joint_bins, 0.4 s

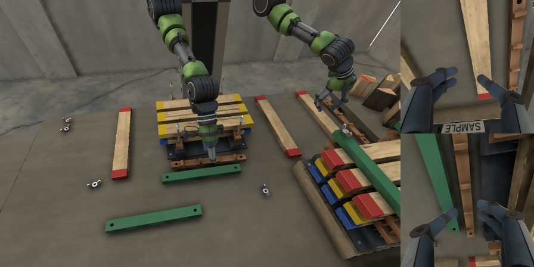R joints -13 12 64 -9 -36 -156, 575 -98 64, 0 11 -99, -100 5 1, 36, tips 0 -27 146, 12 26 147, -12 26 147. L joints 23 -2 86 -32 -58 -117, 451 426 96, 8 -3 -100, 28 96 -1, 35, tips 0 27 145, 12 -26 147, -12 -26 147. Torso joints 825. Base. Camera 965 -222 629, -64 14 -75, 19 98 3

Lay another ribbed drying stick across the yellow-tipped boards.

128 128 128 128 128 128 73 128 128 128 128 128 128 128 128 128 156 160 81 118 135 153 72 128 128 128 128 128 128 128 128 128 128 128 128 128
